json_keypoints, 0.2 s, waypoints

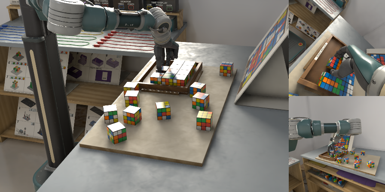R 472 -68 64, -2 -9 -100, -4 100 -9, 48, tips 15 15 125, 24 79 126, 6 78 126, -10 40 63, -22 40 57. Base. Camera 942 -1360 657, -35 82 -46, 93 36 -6
{"arm": {"points": [474.7, -56.9, 183.2, 473.4, -101.6, 66.8, 470.7, -33.7, 60.7], "thumb": [15.2, 15.2, 124.7], "index": [24.0, 78.6, 125.7], "middle": [6.3, 78.3, 125.8], "ring": [-10.0, 40.0, 62.6], "little": [-21.5, 39.6, 56.5]}, "base": [0.0, 0.0, 0.000]}

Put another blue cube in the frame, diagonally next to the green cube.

{"arm": {"points": [474.9, -35.3, 185.9, 474.7, -99.7, 79.0, 472.1, -33.1, 61.1], "thumb": [15.3, 15.2, 124.7], "index": [24.0, 78.0, 125.7], "middle": [6.3, 77.7, 125.7], "ring": [-10.0, 40.0, 63.8], "little": [-20.9, 39.7, 57.3]}, "base": [0.0, -0.1, 0.000]}
